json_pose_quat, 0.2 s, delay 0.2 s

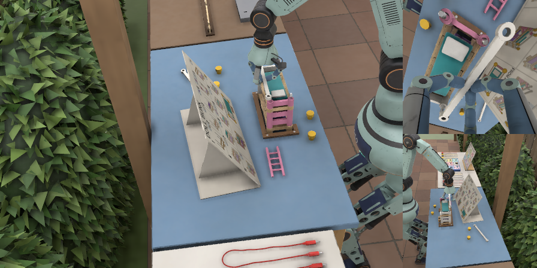R 349 -137 175, 4 0 -100, 100 0 4, 9, tips 0 -18 132, 6 6 131, -9 6 130. Base. Camera 548 1048 1164, 1 -70 -71, -99 8 -10
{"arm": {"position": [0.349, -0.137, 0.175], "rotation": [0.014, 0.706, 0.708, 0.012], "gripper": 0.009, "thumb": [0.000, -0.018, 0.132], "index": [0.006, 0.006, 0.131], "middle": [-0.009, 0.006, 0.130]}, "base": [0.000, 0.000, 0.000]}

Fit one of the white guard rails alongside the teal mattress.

{"arm": {"position": [0.341, -0.156, 0.170], "rotation": [0.014, 0.701, 0.713, 0.008], "gripper": 0.000, "thumb": [0.000, -0.014, 0.130], "index": [0.003, 0.002, 0.127], "middle": [-0.006, 0.003, 0.128]}}
